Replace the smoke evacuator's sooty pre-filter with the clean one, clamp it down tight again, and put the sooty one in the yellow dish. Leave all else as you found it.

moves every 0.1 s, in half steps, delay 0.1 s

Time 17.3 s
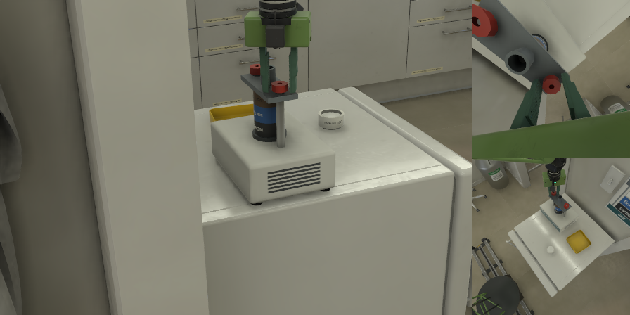C525 R517617557500600500597500474037e606503609

R500500500500580500500
R500500500500582500500
R500500500500582500500
R500500500500582500500
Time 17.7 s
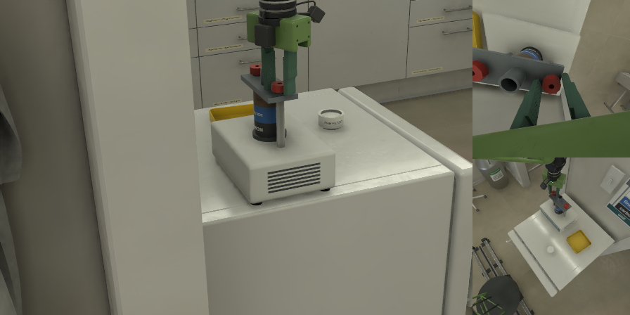C525 R517617557500600500565500424037e606503609

R500500500500582500500
R500502500500580500500
R500500500500580500500
R500498500500582500500
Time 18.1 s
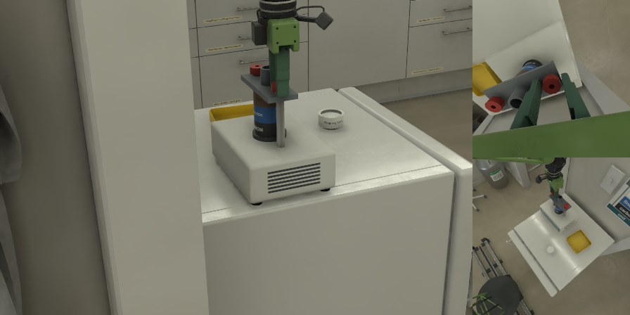C525 R517617557500600500503500400037e606503609

R500500500500582500500
R500500500500580500500
R500500500500580500500
R500500500500582500500
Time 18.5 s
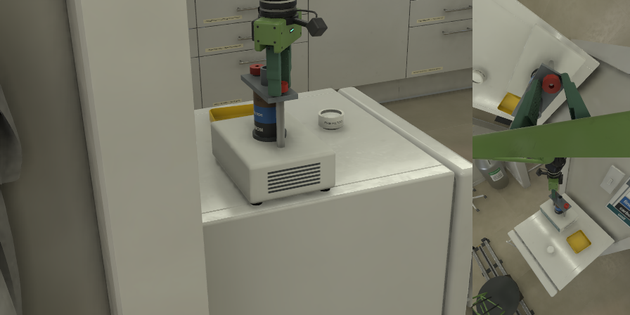C525 R517617557500600500452500412037e607502609

R502500499500582500500
R500500500500582500500
R500500500500582500500
R500500500500580500500
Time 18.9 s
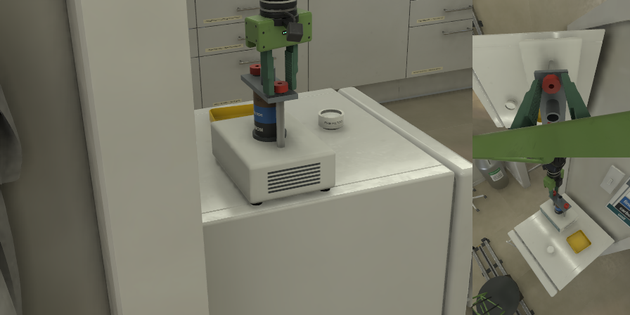C525 R517617557500600500410500456037e607502609

R500500500500580500500
R500500500500582500500
R500500500500582500500
R500500500500580500500
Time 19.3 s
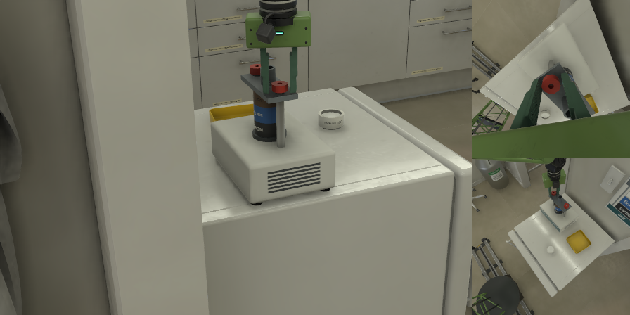C525 R517617557500600500402500522037e607503609

R500500500500560500500
R500500500500528500500
hold
R500500500500500500480
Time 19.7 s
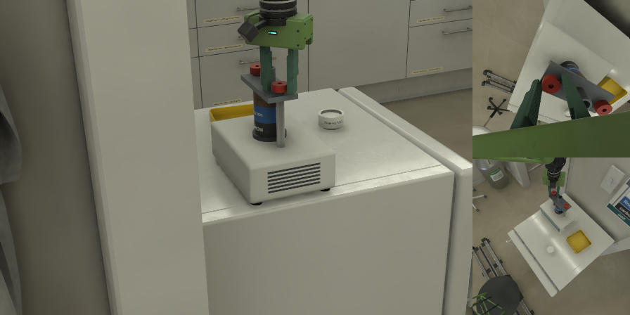C525 R517617557500600500412500547037e607503609

hold
hold
hold
hold
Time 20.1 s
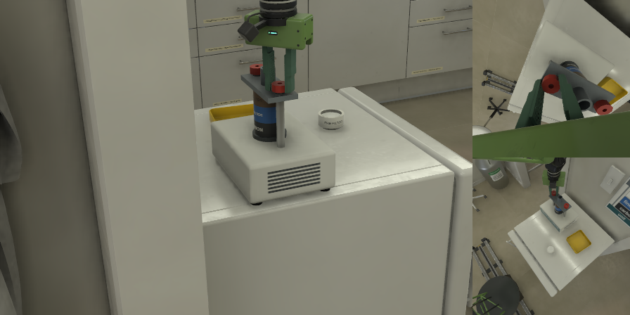C525 R517617557500600500412500547027e607503609

hold
hold
R500500500500478500500
R500500500500446500500
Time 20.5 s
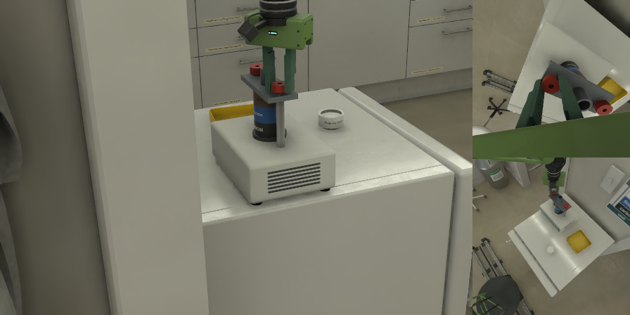C525 R517617557500600500409500542026e607503609

R500500500500426500500
R500500500500420500500
R500500500500418500500
R500500500500418500500
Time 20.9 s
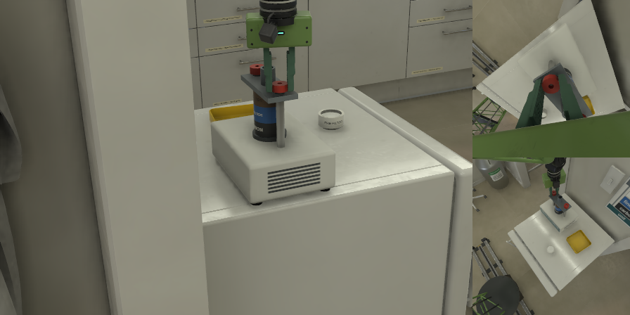C525 R517617557500600500400500494026e607503609

R500500500500418500500
R500500500500418500500
R500500500500418500500
R500500500500420500500
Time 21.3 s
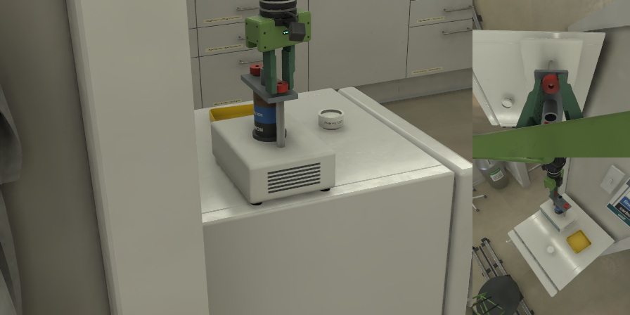C525 R517617557500600500422500438026e606503609

R500500500500420500500
R500500500500418500500
R502500499500418500500
R502500499500418500500
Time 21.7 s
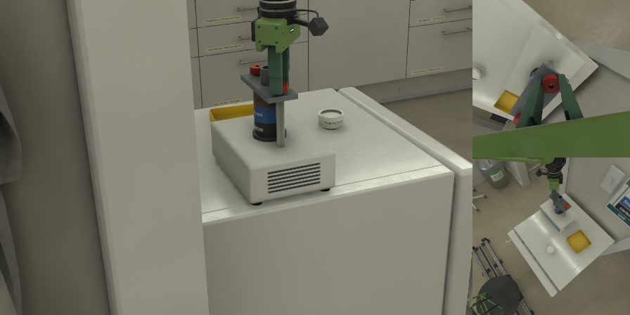C525 R517617557500600500471500404026e606503609

R502500499500418500500
R501500502500418500500
R501500502500418500500
R501500502500420500500
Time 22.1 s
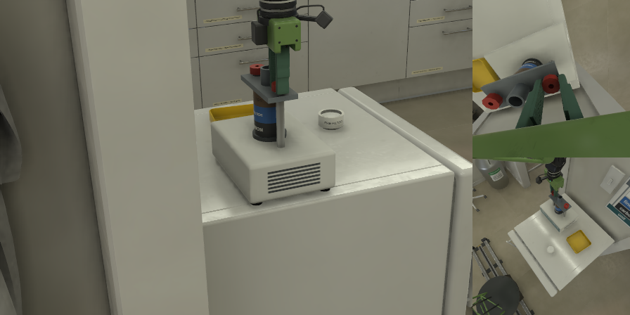C525 R517617557500600500538500407026e607503608

R502500499500420500500
R502500499500418500500
R501500502500418500500
R501500502500418500500
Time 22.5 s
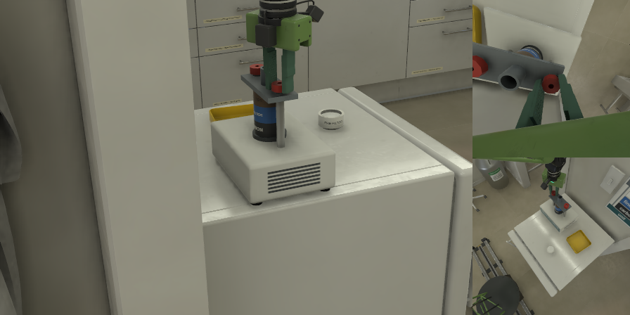C525 R517617557500600500579500439026e607503608

R501500502500418500500
R501500502500418500500
R501500502500418500500
R501500502500420500500
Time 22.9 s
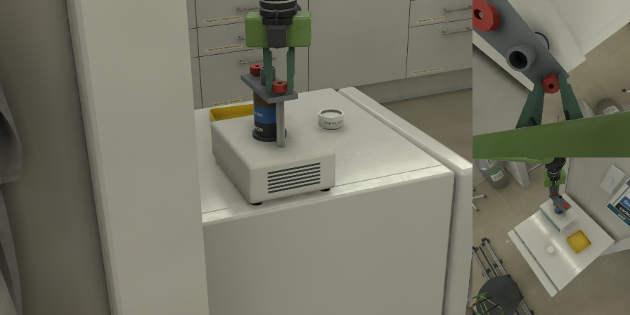C525 R517617557500600500600500495026e607503608

R501500502500420500500
R501500502500418500500
R501500502500418500500
R501500502500418500500
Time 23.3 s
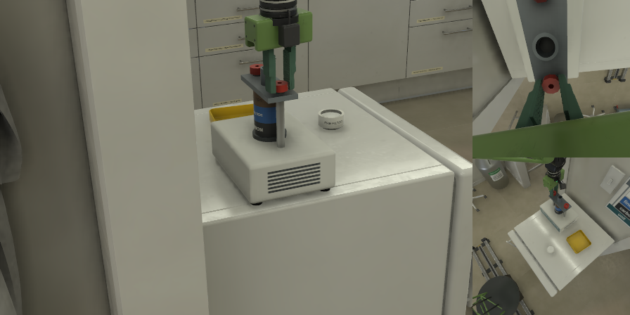C525 R517617557500600500585500553026e607502609

R501500502500418500500
R499500502500418500500
R499500502500420500500
R498500501500420500500
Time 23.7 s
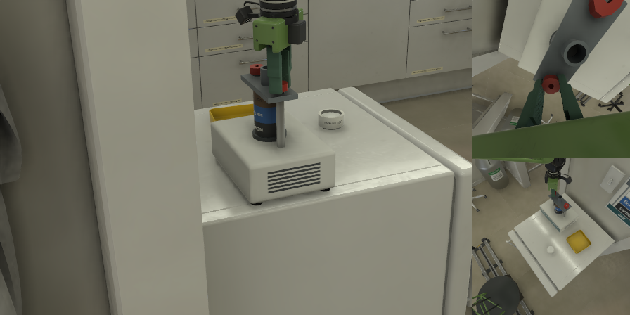C525 R517617557500600500533500594026e607502609

R498500501500418500500
R498500501500418500500
R498500501500428500500
R498500501500458500500
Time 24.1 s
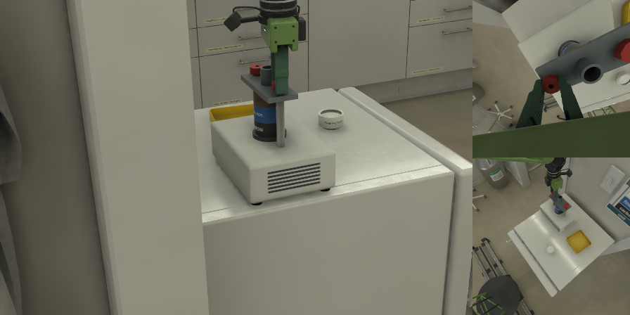C525 R517617557500600500476500597026e607502609

hold
hold
R498500501500502500510
hold
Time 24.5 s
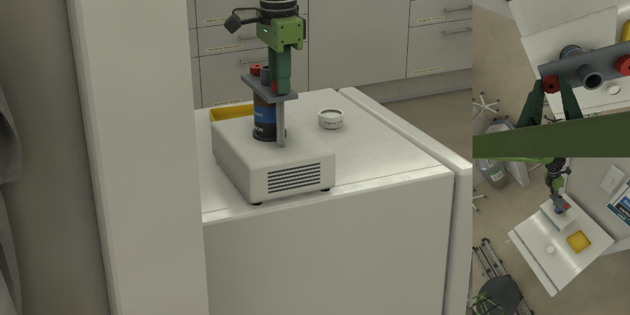C525 R517617557500600500470500595026e607502609

hold
R500500500500500500500
hold
R500500500500524500500
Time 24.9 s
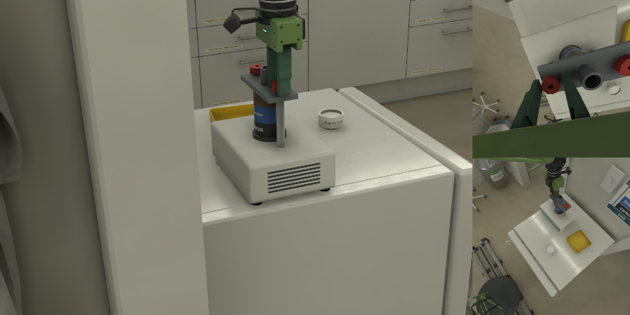C525 R517617557500600500470500595037e606503609

R500500500500558500500
R500500500500576500500
R500500500500580500500
R500500500500582500500
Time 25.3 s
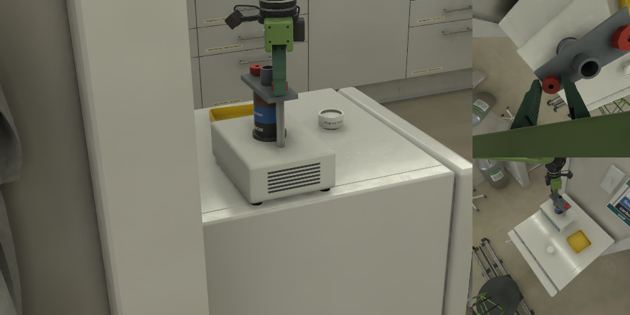C525 R517617557500600500512500599037e607502609

R500500500500582500500
R500500500500582500500
R500500500500582500500
R500500500500580500500
